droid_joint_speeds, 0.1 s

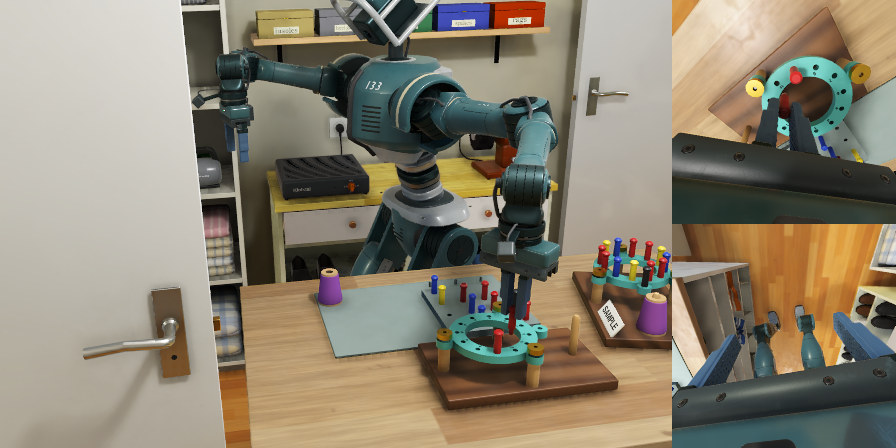R joints 102 27 -87 98 -78 97 -107, 437 -73 240, 0 0 -100, 0 -100 0, 110. L joints 40 100 -55 51 -74 84 -22, 224 767 150, 1 -1 -100, 42 -91 2, 14. Torso joints 412. Base. Camera 858 1546 673, -36 -86 -36, -92 40 -3

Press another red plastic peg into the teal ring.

[0.00, -0.01, 0.00, -0.01, 0.00, 0.00, 0.00, 0.00, -0.03, -0.18, 0.10, -0.26, -0.13, 0.01, -0.08, 1.00, 0.000, 0.000, 0.000, 0.00]
